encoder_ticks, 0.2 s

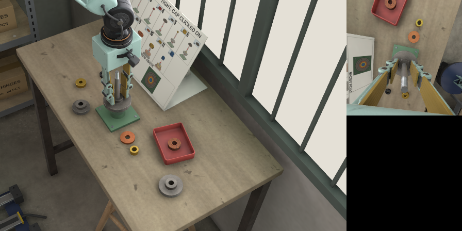R joints 18 47 93 0 40 -112, 833 -260 110, 0 0 -100, -100 -7 0, 40. Torso joints 161. Camera 309 -1225 1379, 39 49 -78, 84 -54 7
2251,2584,3102,2046,2507,777,40,161

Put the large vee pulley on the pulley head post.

2251,2584,3103,2046,2506,776,51,161
